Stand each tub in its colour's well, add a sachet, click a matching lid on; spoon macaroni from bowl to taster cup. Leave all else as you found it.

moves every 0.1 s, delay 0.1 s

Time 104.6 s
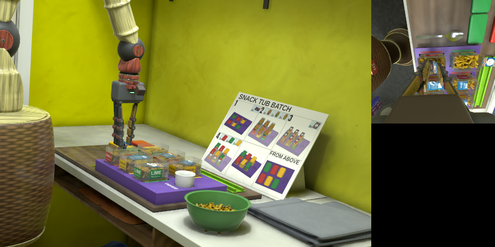C511 R463605716500600500582500557028e420446684

R499499499501500500540
hold
hold
hold
hold
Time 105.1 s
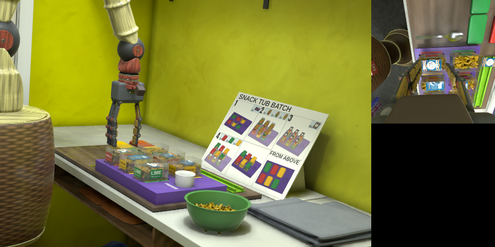C511 R463605716500600501582500557073e420446684

hold
hold
hold
R504489500
R510481504
R523481511
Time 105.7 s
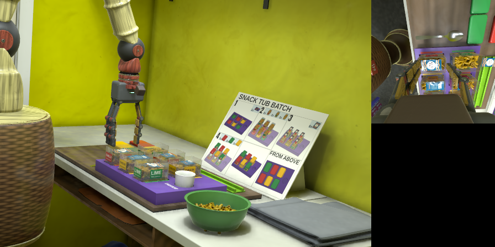C511 R463604716499600501582500557077e420445683

R534491517
R545498523
R550501526
R550501526
R549500526
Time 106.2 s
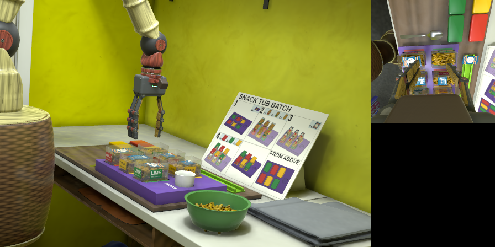C511 R481600726499600500582501557077e428449688

R549500526
R549501525500500498500
R547504524
R542508522
R529519515501500499500
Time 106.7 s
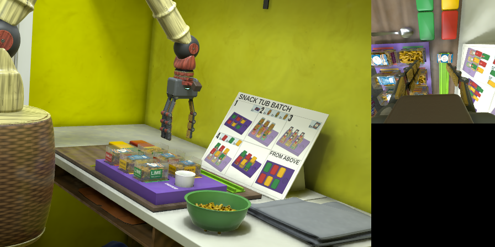C511 R507601740499600499582501557077e442461696

R517529508
R506532502
R501526500
R498514499
R498504498
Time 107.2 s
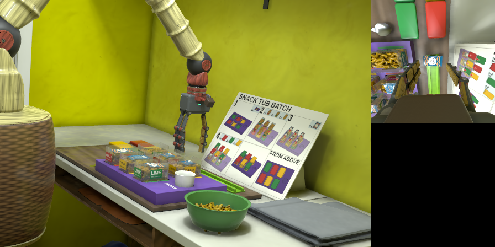C511 R516615745500600500582500557077e451474701

hold
hold
R499508500501503500500
R499518502501505500500
R498524501500504501500
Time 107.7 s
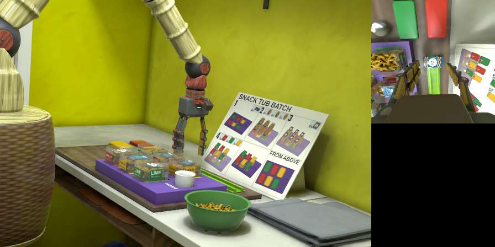C511 R515617745500600501583499556077e451475702

R499520500500502500486
R499512499
hold
hold
R500497498500500500483
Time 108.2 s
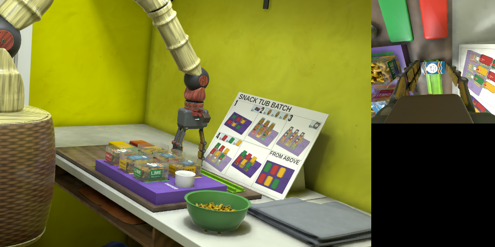C511 R515626746500600501585500552073e454480704

R500497498
R500496499500500500490
R500496499
R499495499500500500490
R499495498
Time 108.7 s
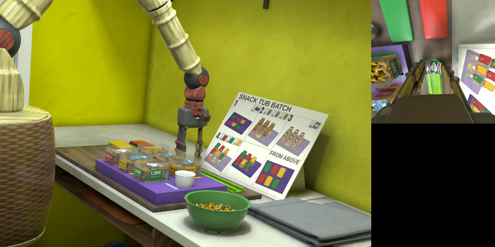C511 R515625745500600500585500552047e454480704

R500494499
R500495498
R500495499501500500490
R499496499501500500490
R499496499500500500490
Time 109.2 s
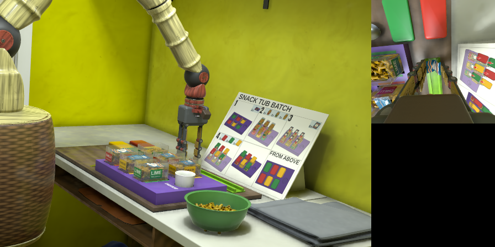C511 R515623745500600501585500552039e453479703

R499497498500500500468
R500497499500500500500
hold
R500497499
hold
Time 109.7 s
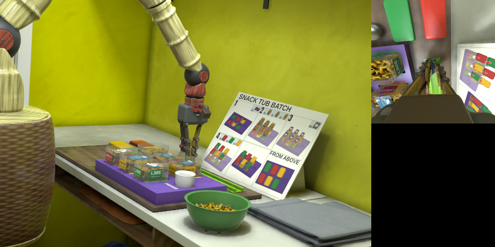C511 R515622745500600501585500552011e453478703

hold
hold
hold
hold
R499486499
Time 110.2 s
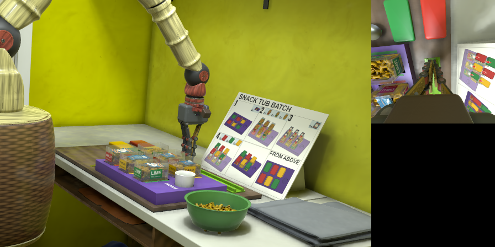C511 R515622745500600501585500552002e453478703

R499472498
R498455498
R493447495
R483445492500499501500
R471451487499498501500
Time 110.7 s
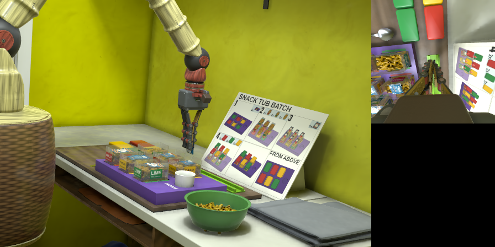C511 R514607745501600501585499552002e447468699

R461462482499497501500
R457472480499497501500
R462485482499497501500
R471495487
R484501493
